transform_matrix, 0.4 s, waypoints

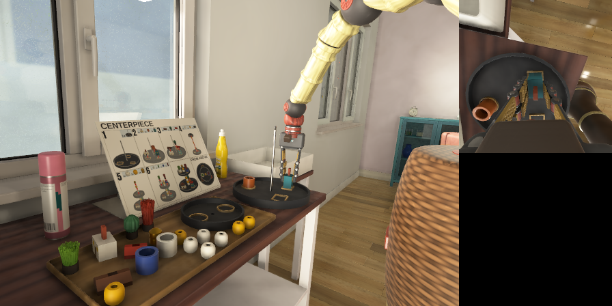R 577 -446 64, 0 0 -100, -98 -17 0, 31. Base. Camera 198 611 361, 53 -83 -19, -84 -54 4
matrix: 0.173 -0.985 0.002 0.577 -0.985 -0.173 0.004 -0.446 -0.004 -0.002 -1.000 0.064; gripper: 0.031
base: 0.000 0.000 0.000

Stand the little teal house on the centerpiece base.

matrix: 0.165 -0.986 -0.003 0.577 -0.986 -0.165 0.008 -0.446 -0.009 0.001 -1.000 0.063; gripper: 0.046
